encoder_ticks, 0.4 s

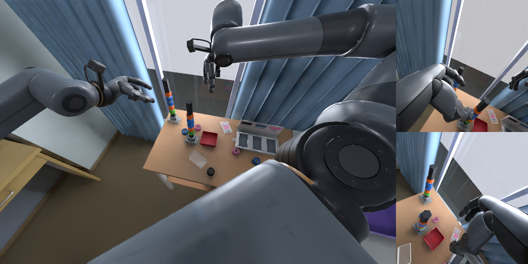R joints 98 101 -94 136 79 -73 80, 493 -283 434, -19 8 -98, 90 -37 -20, 60, tips 17 8 123, 27 85 125, 6 85 125, -13 40 66. L joints 62 62 -54 110 -102 41 -102, 522 -48 454, -12 -77 -63, -99 7 10, 33, tips 17 -12 124, 27 -80 125, 6 -44 75, -13 -40 67. Torso joints 783. Base. Head -27 56. Camera 113 -33 765, 50 -26 -83, -46 -89 0
3164,3201,981,3595,2948,1217,2955,60,17,8,123,27,85,125,6,85,125,-13,40,66,2753,2757,1439,3305,888,2516,891,33,17,-12,124,27,-80,125,6,-44,75,-13,-40,67,783,0,0,2048,1736,2686

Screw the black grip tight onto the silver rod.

done
